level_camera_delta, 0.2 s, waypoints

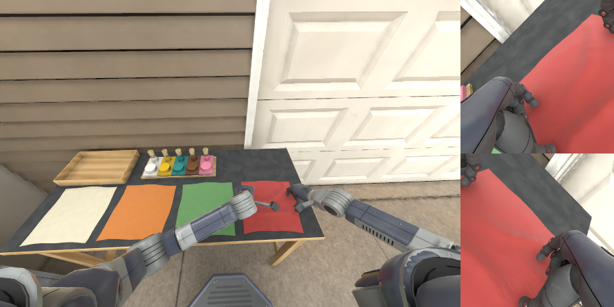R 280 651 326, -3 100 -1, -25 0 97, 40, tips 15 9 124, 15 84 125, 7 43 75, -10 40 66, -21 39 59. L 80 652 324, 3 100 0, -17 0 -99, 41, tips 15 -8 124, 15 -84 125, 6 -44 74, -10 -40 66, -21 -39 60. Base. Camera 672, 0 72 70, 100 0 0

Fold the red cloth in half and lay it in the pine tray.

R499503500500500500499t500500500i500500500m500500500r500500500l500500500 L500503501500500500499t500499499i500500500m500500500r500500500l500500500 B500500500
